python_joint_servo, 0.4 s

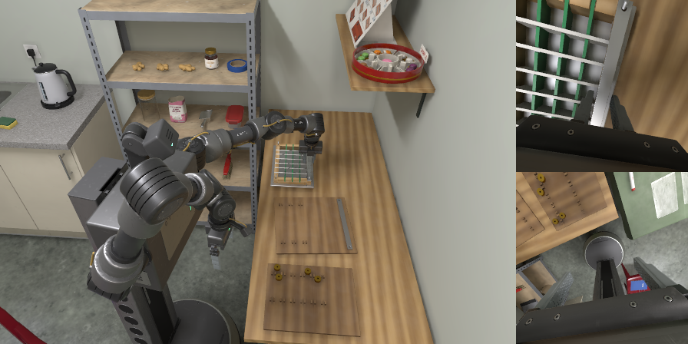R joints 154 2 -115 134 -29 32 -134, 289 -40 331, 0 0 -100, 0 -100 0, 110. L joints 85 57 -129 27 -62 28 -9, 442 789 52, -3 14 -99, 98 18 0, 30. Torso joints 740. Base. Camera 577 -700 1268, -20 73 -66, 97 25 -1
right.servo_j([2.689, 0.034, -2.008, 2.346, -0.504, 0.562, -2.339])
right.gripper.move(0.110)
left.servo_j([1.482, 0.992, -2.259, 0.475, -1.083, 0.489, -0.154])
left.gripper.move(0.030)
torso.move(0.740)
base.move(0.000, 0.000, 0.000)

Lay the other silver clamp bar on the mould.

left.servo_j([1.647, 1.055, -2.236, 0.612, -1.192, 0.364, -0.229])
